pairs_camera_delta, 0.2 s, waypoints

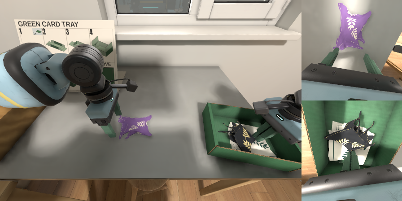R 345 114 363, 0 70 72, -15 -71 69, 2. L -120 75 388, 9 72 68, -1 69 -73, 78. Base. Head 0 46. Camera 1150, 0 -70 -72

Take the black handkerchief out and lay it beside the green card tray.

R: position x=-4 y=-10 z=-10 rotation rx=+0.0 ry=+0.0 rz=+0.0 grip=-2 | L: rotation rx=+0.0 ry=-0.1 rz=+0.0 | base forward=+0 left=+0 turn_left=+0.0
